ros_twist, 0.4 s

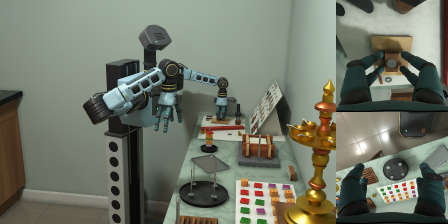R 319 -327 295, 0 0 -100, 0 100 0, 112, tips 19 -66 131, 19 66 131, -19 66 131, -19 -66 131. L 214 621 41, -1 0 -100, 20 -98 0, 35, tips 19 26 130, 19 -25 130, -19 -25 130, -19 26 130. Base. Camera 969 -1607 776, -43 85 -29, 89 45 0

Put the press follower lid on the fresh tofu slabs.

right_twist: {linear: {x: 0.000, y: 0.000, z: 0.000}, angular: {x: 0.00, y: 0.00, z: 0.00}}
right_gripper: {position: 0.112}
right_thumb: {thumb_x: 0.000, thumb_y: 0.000, thumb_z: 0.000}
right_index: {index_x: 0.000, index_y: 0.000, index_z: 0.000}
right_middle: {middle_x: 0.000, middle_y: 0.000, middle_z: 0.000}
right_ring: {ring_x: 0.000, ring_y: 0.000, ring_z: 0.000}
left_twist: {linear: {x: 0.000, y: 0.000, z: 0.000}, angular: {x: 0.00, y: 0.00, z: 0.00}}
left_gripper: {position: 0.026}
left_thumb: {thumb_x: 0.000, thumb_y: -0.027, thumb_z: 0.001}
left_index: {index_x: 0.000, index_y: 0.029, index_z: 0.001}
left_middle: {middle_x: 0.000, middle_y: 0.029, middle_z: 0.001}
left_ring: {ring_x: 0.000, ring_y: -0.030, ring_z: 0.002}
cmd_vel: {linear: {x: 0.000, y: 0.000}, angular: {z: 0.000}}
